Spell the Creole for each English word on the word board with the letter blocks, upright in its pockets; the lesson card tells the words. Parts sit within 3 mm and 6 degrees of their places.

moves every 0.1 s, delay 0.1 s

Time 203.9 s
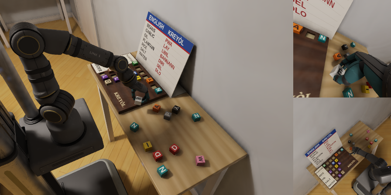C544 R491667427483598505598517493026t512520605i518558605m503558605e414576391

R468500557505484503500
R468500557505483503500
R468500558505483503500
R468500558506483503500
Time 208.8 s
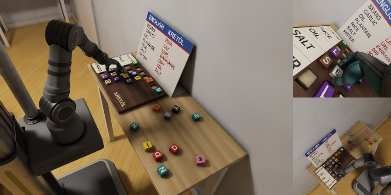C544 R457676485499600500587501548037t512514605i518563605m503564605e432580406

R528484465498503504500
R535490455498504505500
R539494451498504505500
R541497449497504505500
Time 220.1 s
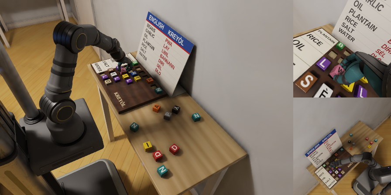C544 R470677491473596509586520547026t513520604i518558605m503558605e439584411

R494505501495500483500e484501512
R496504501496500486500
R498501501t499511498m500497500
hold
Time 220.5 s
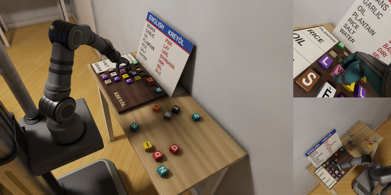C544 R468679492490599504588508547026t513520604i518558605m503558605e434584414

hold
hold
R499502500499500496500t500508498i500495499m500497499
R498503500498500492500t500503500i500498500m500499500
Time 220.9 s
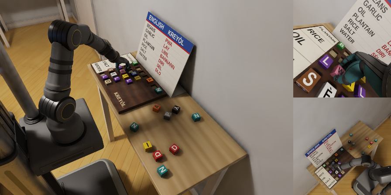C544 R468679492491600503588506546026t512520605i518558605m503559605e433584415

R498503500498500492500t500499500i500501500m500501500
Rt500499500i500501500m500502500
Rt500498500i500502500m500502500
Rt500498500i500503500m500503500
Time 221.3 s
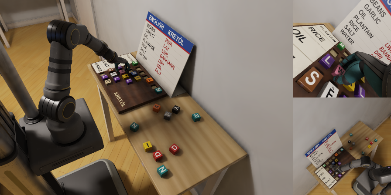C544 R468680492499600501589500546029t512518605i518560605m503560605e432585417

Rt500496500i500504500m500504500
R500498500m500503500
R500494500m501501500
R501488499t501499500
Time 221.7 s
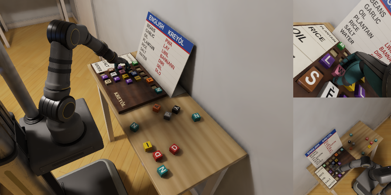C544 R468680492499600501589500546036t512515605i518564605m503564605e432585416

R504481494
R507477487500500501500
R514479473499499504500
R521484461499498506500
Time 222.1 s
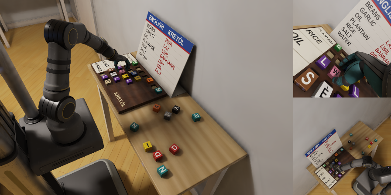C544 R469673489499600501589501546037t513514605i518564605m503564605e430581410

R527491450499498507500
R530495445499498507500
R531498443499497507500
R531498443499497507500
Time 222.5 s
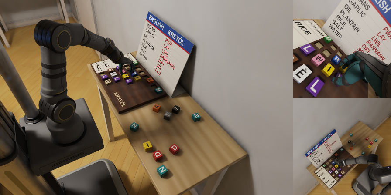C544 R478670471490600500587509549037t513514605i518564605m503564605e428578398

R531499443500497507500
R531500443500497507500
R531500443500497507500
R531500443500496507500
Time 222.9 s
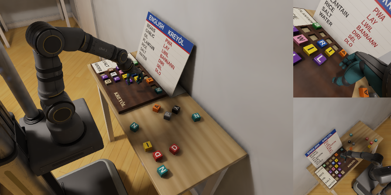C544 R487670453483599500585515551037t513514605i518564605m503564605e427577393

R531499443501496507500
R531500442501496506500
R531500442503495505500
R531500442504495504500
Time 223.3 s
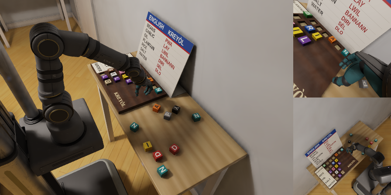C544 R498670432474597500581522555037t513514605i518564605m503564605e430577390

R530500442505495502500
R530500442506496501500
R530500442507497499500
R530500442507497498500
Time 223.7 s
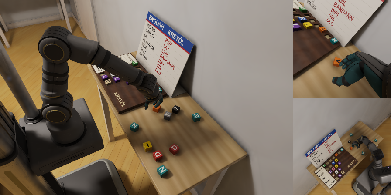C544 R510670408471595506576520561037t513514605i518564605m503564605e441579387

R529501442507498497500
R529501441507498497500
R529502442507498497500
R528505443507498497500
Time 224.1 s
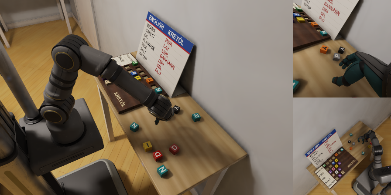C544 R521670387474595514575511565037t513514605i518564605m503564605e452585380

R525510449507499497500
R521515457506499497500
R514517472505499497500
R508517484504499498500
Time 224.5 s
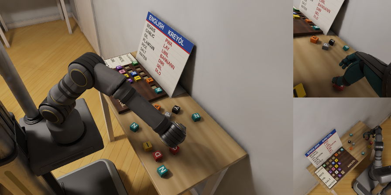C544 R529674369476595521574503567037t513514605i518564605m503564605e462594371

R504511494
R501506498
hold
R500501501
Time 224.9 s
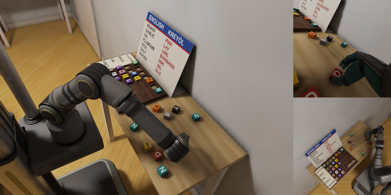C544 R531678366478594524573500568037t513514605i518564605m503564605e464597369

hold
hold
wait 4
R499509501t500506500i500494500m500495500
R499516501
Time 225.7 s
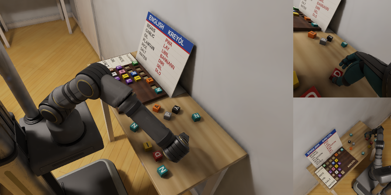C544 R531679366478595524573500568035t513515605i518563606m503563605e464597369

R500516501t500506500i500494500m500495500
Rt500505500i500494500m500495500
Rt500502500i500498500m500499500
Rt500506498i500497499m500499499
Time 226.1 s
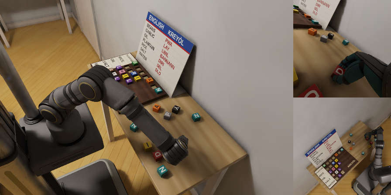C544 R531682367478595524574500568027t513519605i518558606m504559606e465599368

R500498500t500511497i500494498m500498499
R500495500t501513497i499492498m500497499
R500487500m500496499
R500480500
R500476500i500492498
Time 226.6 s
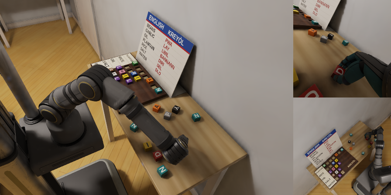C544 R530680366478595524574500568026t513520605i517558606m503559605e464597369

R500477501
R500484501
hold
hold
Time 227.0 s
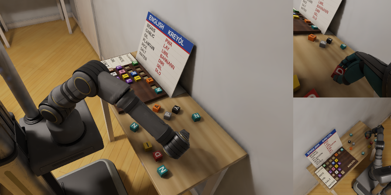C544 R530673367478595524573500568026t513520605i518558605m503559605e462595370

hold
R499494505499504501500
R497489512497508503500
R495488520495510504500
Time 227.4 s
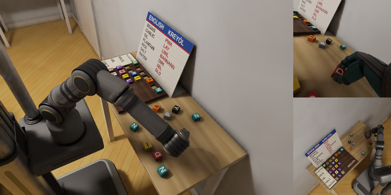C544 R530671368477595523576502564026t513520605i518558605m503559605e461593371

R494491525495510504500
R494493528495510504500
R493494530496511505500
R490495541495514506500
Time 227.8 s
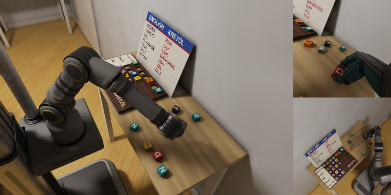C544 R528668376476595521583509555026t513520605i518558605m503559605e456588376

R487497552494517507500
R485498561494520508500
R484498563494521508500
R484499563495521508500
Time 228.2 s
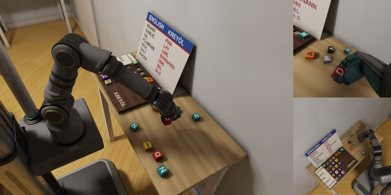C544 R523667398471593520592522531026t513520605i518558605m503559605e445581387

R484499562496521507500
R483500562497522506500
R481500561498522505500
R479500561498522504500
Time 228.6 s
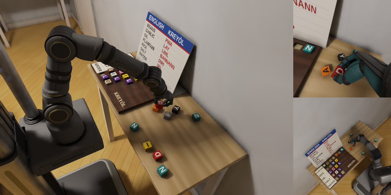C544 R516667421469592524595531505026t513520605i518558605m503559605e438579393

R479499560498522504500
R477499560498522503500
R476500560499522502500
R475500559499522500500
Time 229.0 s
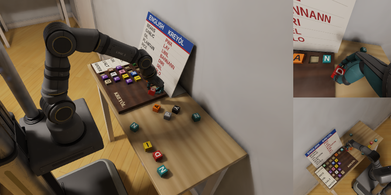C544 R509667441472592529592534482026t513520605i518558605m503559605e436579397

R473500558498522500500
R472499558498522499500
R470499558498522499500
R469500557498522498500
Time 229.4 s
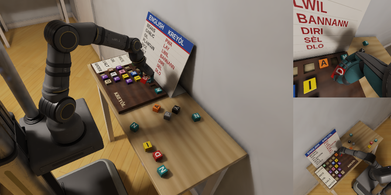C544 R498667465482593533583532454026t513520605i518558605m503559605e434582409

R468500556497522498500
R468500556496522498500
R468500556496521498500
R468501557496521498500
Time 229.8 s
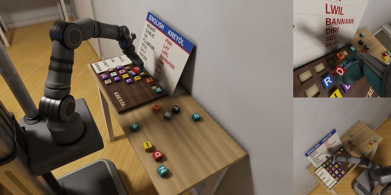C544 R489667483492594532569528434026t513520605i518558605m503559605e433587420

R468503555496521498500
R471507550496519499500
R476511542497515499500
R485515526498509500500
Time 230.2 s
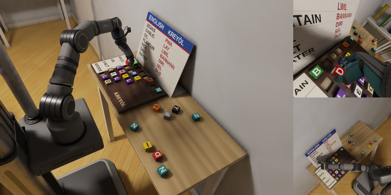C544 R477669505503596526549522416026t513520605i518558605m503559605e432608441

R493516512
R499512503
hold
hold
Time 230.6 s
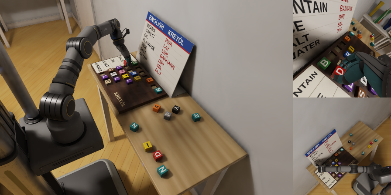C544 R475674508504597525546521414026t513520605i518558605m503559605e432614444

R501500499
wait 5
R501499499
hold
R501499498
hold
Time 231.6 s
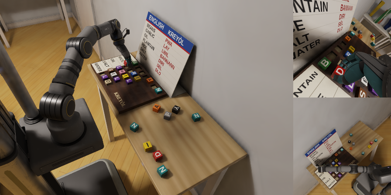C544 R475674508503597526546521414026t513520605i518558605m503559605e432614444

R501499499
hold
hold
R501503498499501501500
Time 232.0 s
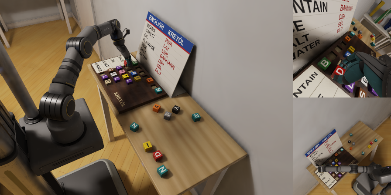C544 R475674508504597526546521414026t513520605i518558605m503559605e432614444

R501507498498502503500
R502507498
R503505499
R503502498
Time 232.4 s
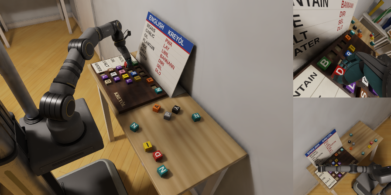C544 R476676507501597524544521413026t513520605i518558605m503559605e434616445

R503501498
R501501499499500497500
R499502500498500493500
R496505500496500486500
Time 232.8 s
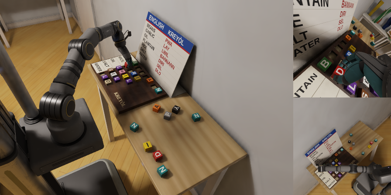C544 R476677507503597523545519413026t513520605i518558605m503558605e434616445

R494506501495501483500
R495505501496500486500
R498502500
R500499499499500498500
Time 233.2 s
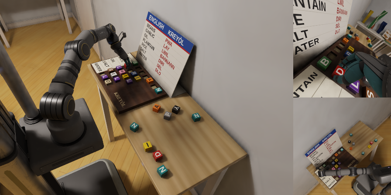C544 R475679508521596518547506412026t513520605i518557605m503558605e428619447

hold
hold
hold
R499502500499500495500t501509498i500495499m500497499
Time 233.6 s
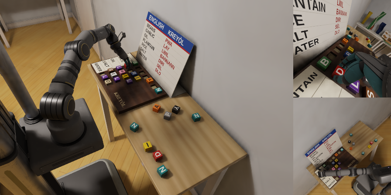C544 R475679508521596517547506412026t513520605i518557605m503558605e428620447

R498503500498500492500t500503500i500498500m500499500
R498503500498500492500t500499500i500501500m500501500
R499501500t500499500i500501500m500502500
Rt500499500i500502500
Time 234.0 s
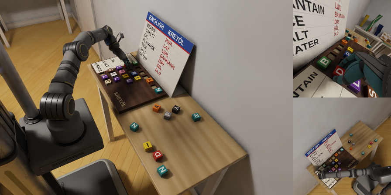C544 R474680508529595515547500412029t513518605i518559605m503559605e426622448

Rt500498500i500503500m500503500
Rt500496500i500505500m500506501
R500499499m500507501
R500495499t500498500i500502500
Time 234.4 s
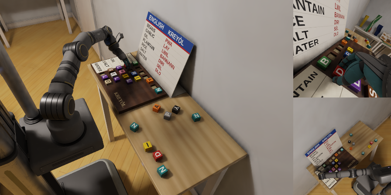C544 R474680508529594515547500412036t513515605i518563606m504562605e426622448

R501489498m500505501
R502481494500501501500t500501500m500501500
R503477486501503502500m500499500
R505479472502507504500
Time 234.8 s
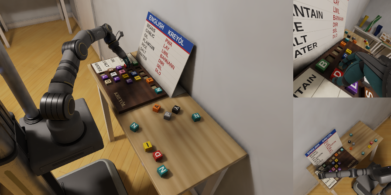C544 R474674506528595515546501411038t513515605i518564606m503566606e425617447

R507485457502511506500m500498500
R509490446502514508500
R510494440503516509500
R510497437503517509500
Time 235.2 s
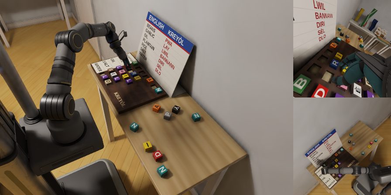C544 R477670489522596515531507405036t513515605i518564606m504564606e425601437

R510499436502517509500
R511499436501517509500
R511499436501516510500
R511499436501516510500
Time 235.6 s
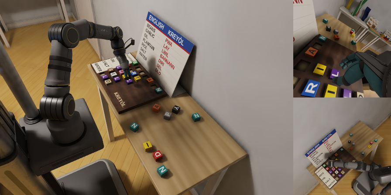C544 R480670465515598514510513401036t513515605i518564606m504564606e428589425

R511499436501516509500
R511499436500517509500
R511500436499517509500
R511500437499517509500
